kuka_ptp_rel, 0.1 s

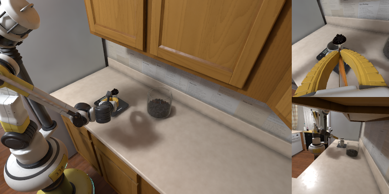R joints -18 13 135 64 87 91, 375 361 172, -23 87 -43, 96 27 1, 1. Torso joints 79. Camera 758 -355 859, -18 75 -64, 97 25 2

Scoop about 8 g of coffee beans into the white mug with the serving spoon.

PTP_REL {A1 -0.83, A2 -0.96, A3 -1.11, A4 -2.06, A5 0.20, A6 0.12}
GRIP(0.0)
